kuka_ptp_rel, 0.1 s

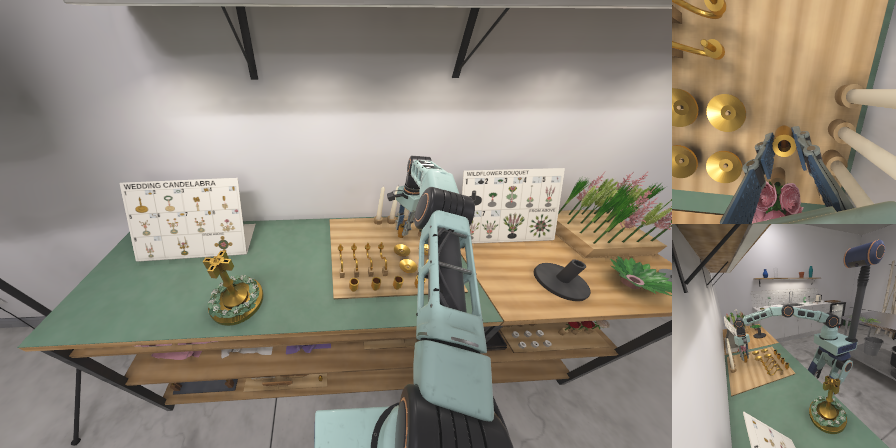R joints 18 70 11 36 -10 75 -125, 703 -179 57, 0 1 -100, 92 39 1, 30. Torso joints 390. Base. Camera 5 131 676, 76 -3 -64, -4 -100 0

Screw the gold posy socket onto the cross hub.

PTP_REL {A1 0.03, A2 -0.75, A3 0.05, A4 0.11, A5 0.04, A6 0.60, A7 0.00}
GRIP(18.4)
